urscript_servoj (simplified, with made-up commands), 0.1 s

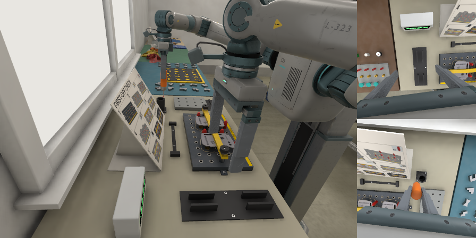R joints 106 40 -95 94 -77 95 58, 634 -240 201, -1 0 -100, -7 -100 0, 31. L joints 125 65 -109 115 108 -96 -127, 498 385 227, 0 0 -100, 9 -100 0, 128. Torso joints 688. Base. Camera 641 722 485, -9 -87 -49, -100 7 6
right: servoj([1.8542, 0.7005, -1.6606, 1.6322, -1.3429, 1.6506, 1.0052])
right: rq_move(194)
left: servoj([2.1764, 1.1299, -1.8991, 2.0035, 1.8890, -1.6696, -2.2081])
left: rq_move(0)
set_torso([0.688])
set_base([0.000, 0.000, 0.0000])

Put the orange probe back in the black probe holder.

right: servoj([1.8105, 0.7295, -1.6760, 1.6005, -1.3919, 1.6216, 0.9397])
right: rq_move(213)
set_base([0.000, 0.000, -0.0004])
